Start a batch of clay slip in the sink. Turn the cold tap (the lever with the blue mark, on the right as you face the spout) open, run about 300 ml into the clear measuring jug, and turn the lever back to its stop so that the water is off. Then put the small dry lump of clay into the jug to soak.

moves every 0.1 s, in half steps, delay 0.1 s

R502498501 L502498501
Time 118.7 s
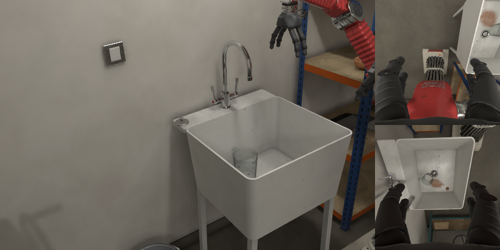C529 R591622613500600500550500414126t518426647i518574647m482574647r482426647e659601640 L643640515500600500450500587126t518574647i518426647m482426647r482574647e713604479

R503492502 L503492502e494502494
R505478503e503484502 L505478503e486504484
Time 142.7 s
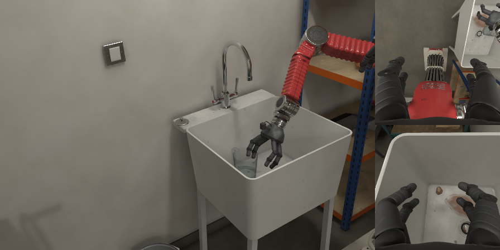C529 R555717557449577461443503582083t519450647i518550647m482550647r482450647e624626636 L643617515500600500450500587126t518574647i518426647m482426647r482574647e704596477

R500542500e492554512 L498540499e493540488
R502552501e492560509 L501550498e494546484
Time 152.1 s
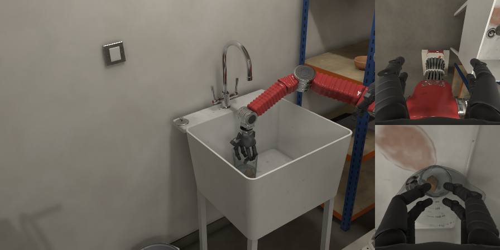C529 R548757621496600504443494582024t519480646i518520647m482519646r482481646e621672651 L643660515500600500450500587126t518574647i518426647m482426647r482574647e696639467

hold
Rr500499501
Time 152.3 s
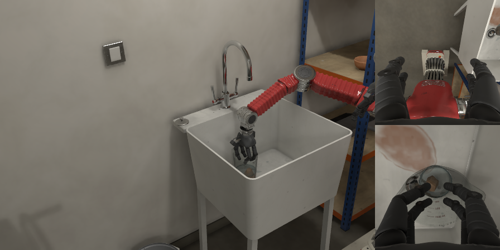C529 R548757621496600504443494582025t519480647i518520647m482520647r482480646e621672651 L643660515500600500450500587126t518574647i518426647m482426647r482574647e696639467

R502494501t500499500i500502500m500502500r500498501
R503474499503500502500t500495500i500505500m500505500r500495500
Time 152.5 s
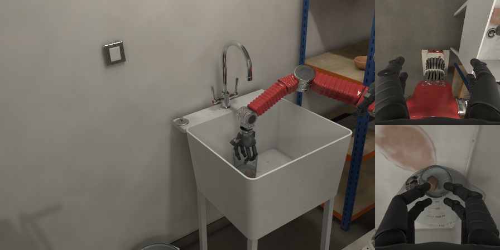C529 R548757621496600504443494582025t519479647i518521647m482521647r482479647e621672651 L643660515500600500450500587126t518574647i518426647m482426647r482574647e696639467

R504448498508500505500t500492500i500508500m500508500r500492500
R507426490512500508500t500490500i500510500m500510500r500489500
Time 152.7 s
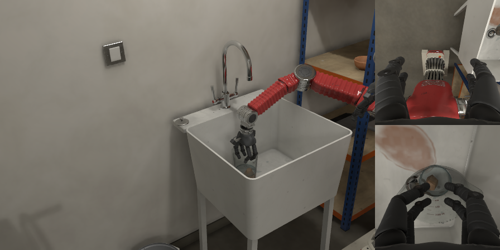C529 R548753620495600507443491582034t519475647i518524647m482525647r482476647e622670652 L643660515500600500450500587126t518574647i518426647m482426647r482574647e696639467

R513418480515500510500t500489500i500511500m500511500r500488500
R530432450515500510500t500489500i500512500m500511500r500488500
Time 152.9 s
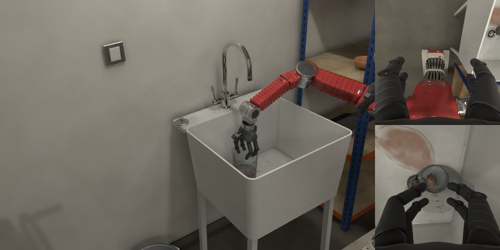C529 R550742618490599513444483581050t519466647i518533647m482533647r482467647e624665651 L643660515500600500450500587126t518574647i518426647m482426647r482574647e696639467

R547450423513500509500t500489500i500512500m500512500r500488500
R554456409510500507500t500489500i500512500m500512500r500489500
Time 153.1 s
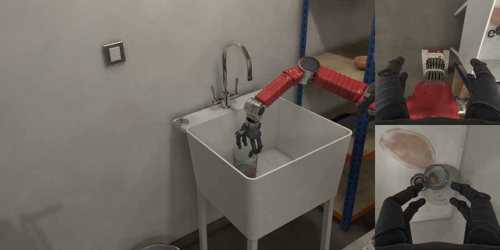C529 R554739611488598517444479580061t519461647i518538647m482538647r482462647e624660649 L643660515500600500450500587126t518574647i518426647m482426647r482574647e696639467

R554450409507500504500t500489500i500512500m500512500r500489500
R550442416t500492500m500509500r500491500
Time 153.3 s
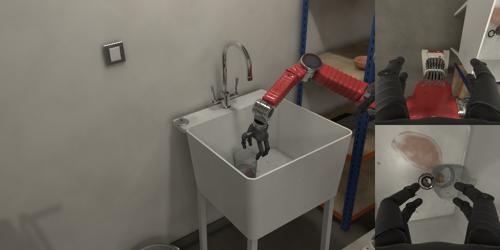C529 R559734602486597519445476580075t519454647i518545647m482545647r482455647e625656646 L643660515501600500450500587126t518574647i518426647m482426647r482574647e696639467

R546440425
R536448440500500500500
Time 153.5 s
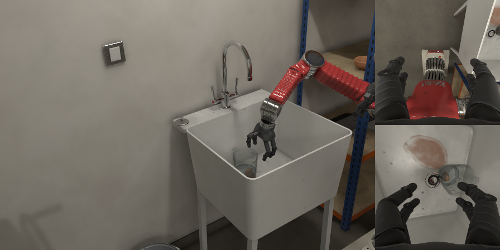C529 R565727592485597520445475580084t519450647i518550647m482550647r482450647e625651642 L643660515500600500450500587126t518574647i518426647m482426647r482574647e696639467

R527462458
R513480480
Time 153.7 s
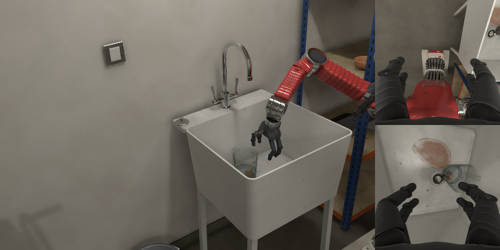C529 R567725589485597520445475580084t519450647i518550647m482550647r482450647e626648639 L643660515500600500450500587126t518574647i518426647m482426647r482574647e696639467

hold
R502498501
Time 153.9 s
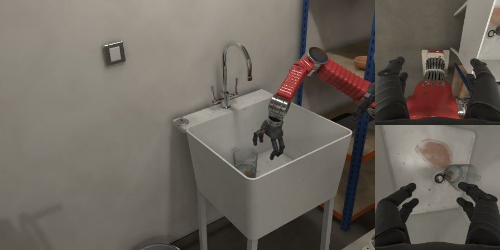C529 R567724588485597520445475580084t519450647i518550647m482550647r482449647e626648639 L643660515500600500450500587126t518574647i518426647m482426647r482574647e696639467

hold
hold
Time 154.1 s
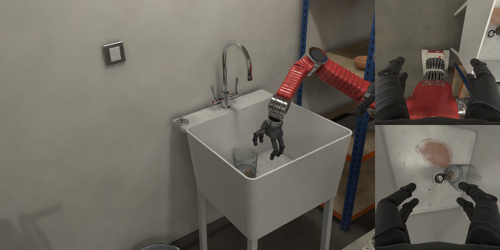C529 R567724588485597520445475580084t519450647i518550647m482550647r482449647e626648639 L643660515500600500450500587126t518574647i518426647m482426647r482574647e697639467

hold
hold
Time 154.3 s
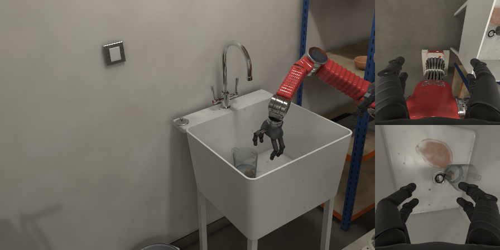C529 R567724588485597520445475580084t519450647i518550647m482550647r482449647e626648639 L643660515500600500450500587126t518574647i518426647m482426647r482574647e697639467

hold
hold
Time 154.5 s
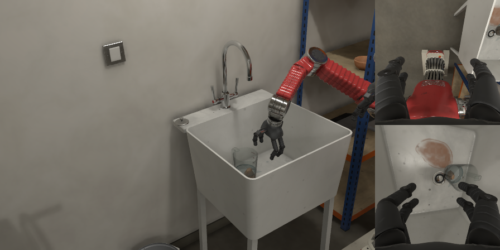C529 R567724588485597520445475580084t519450647i518550647m482550647r482449647e626648639 L643660515500600500450500587126t518574647i518426647m482426647r482574647e697639467

hold
hold
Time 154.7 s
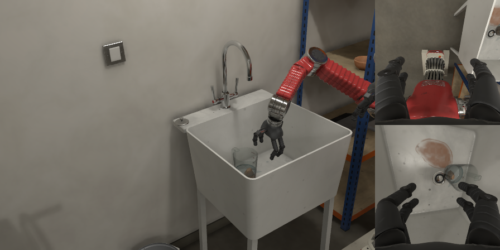C529 R567724588485597520445475580084t519450647i518550647m482550647r482449647e626648639 L643660515500600500450500587126t518574647i518426647m482426647r482574647e697639467

hold
hold
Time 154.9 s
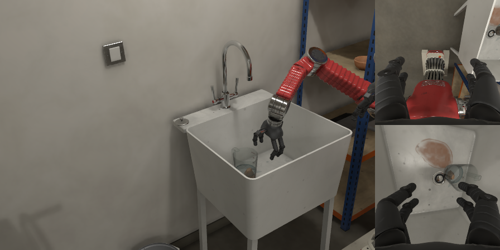C529 R567724588485597520445475580084t519450647i518550647m482550647r482449647e626648639 L643660515500600500450500587126t518574647i518426647m482426647r482574647e697639467

hold
hold
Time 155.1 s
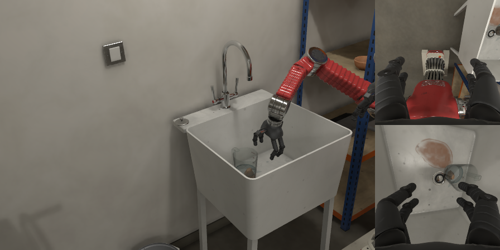C529 R567724588485597520445475580084t519450647i518550647m482550647r482449647e626648639 L643660515500600500450500587126t518574647i518426647m482426647r482574647e697639467

hold
hold
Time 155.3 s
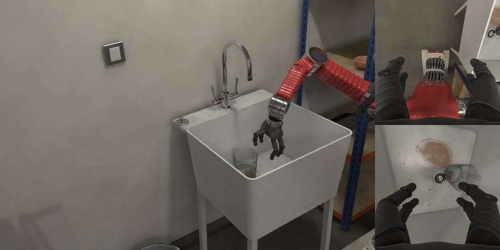C529 R567724588485597520445475580084t519450647i518550647m482550647r482449647e626648639 L643660515500600500450500587126t518574647i518426647m482426647r482574647e697639467

done
